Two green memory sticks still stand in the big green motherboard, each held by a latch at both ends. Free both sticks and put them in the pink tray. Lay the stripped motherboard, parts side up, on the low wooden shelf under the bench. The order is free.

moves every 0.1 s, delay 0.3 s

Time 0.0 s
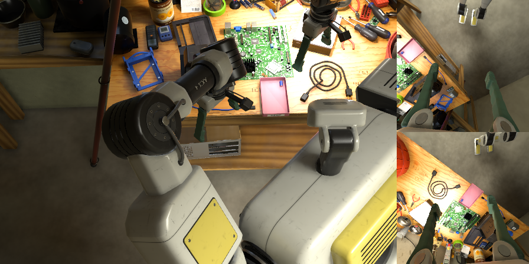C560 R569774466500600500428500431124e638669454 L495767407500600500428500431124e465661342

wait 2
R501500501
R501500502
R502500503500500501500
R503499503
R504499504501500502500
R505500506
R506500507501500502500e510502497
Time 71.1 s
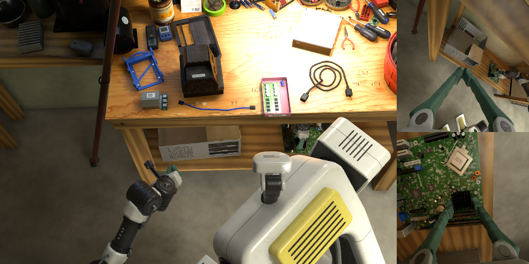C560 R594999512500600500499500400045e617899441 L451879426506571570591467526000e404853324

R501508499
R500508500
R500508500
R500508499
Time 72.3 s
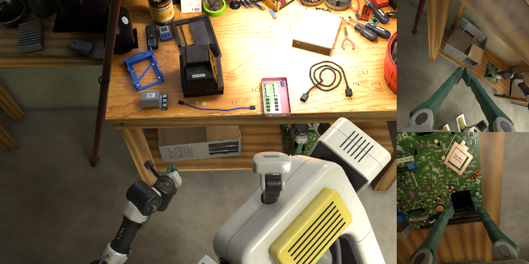C560 R594999512502600502499502400045e615898443 L451879426506571570591467526000e404853324

hold
R500501500
hold
R500496500
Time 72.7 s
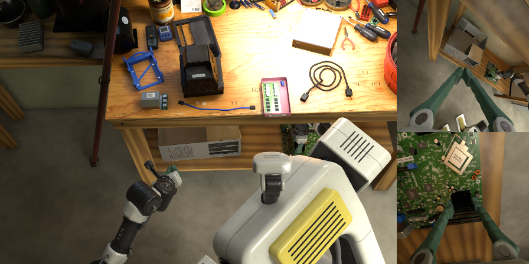C560 R594999512501600500499500400050e614897445 L451879426506571570591467526000e404853324

R500489500
R500483498e505504489
R499481496
R500482490
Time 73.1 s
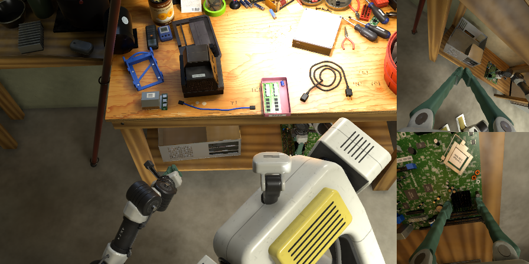C560 R594999512501600500499500400060e614897445 L451879426506571570591467526000e404853324

R500483482
R500484475
R500486472
R501487471
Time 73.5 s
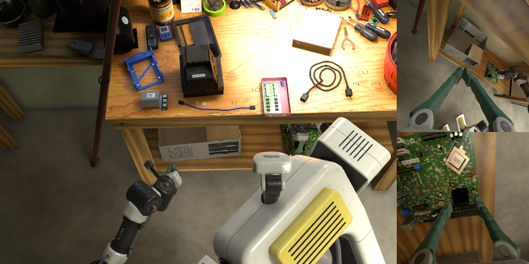C560 R594999509501600500499500400060e617901436 L451879426506571570591467526000e404853324

R501487471
R501488474
R500491480
R500495487
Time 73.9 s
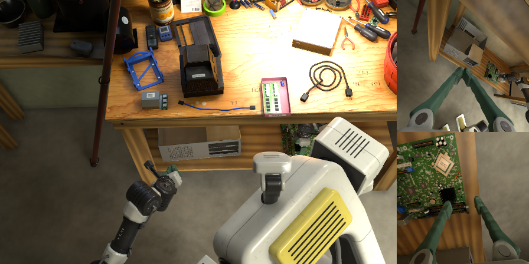C560 R594994498501600501499501400060e619904426 L451879426506571570591467526000e404853324

hold
R500501498
hold
hold
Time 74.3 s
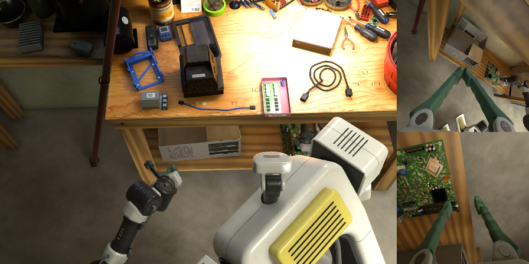C560 R594990490501600501499501400060e617907418 L451879426506571570591467526000e404853324

hold
hold
hold
hold
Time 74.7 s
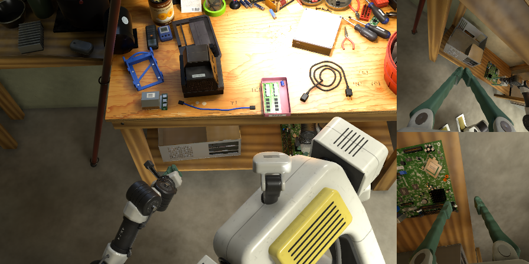C560 R594990489501600500499500400060e616907418 L451879426506571570591467526000e404853324

hold
hold
hold
hold
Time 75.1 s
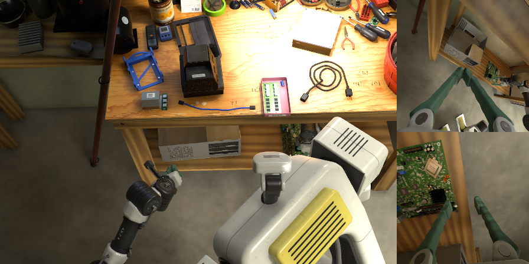C560 R594990489501600500499500400060e616907419 L451879426506571570591467526000e404853324

hold
hold
hold
hold
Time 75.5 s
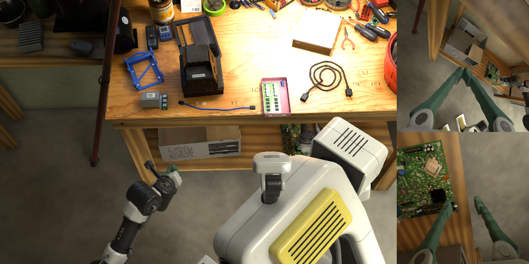C560 R594990489501600500499500400060e616907419 L451879426506571570591467526000e404853324

done
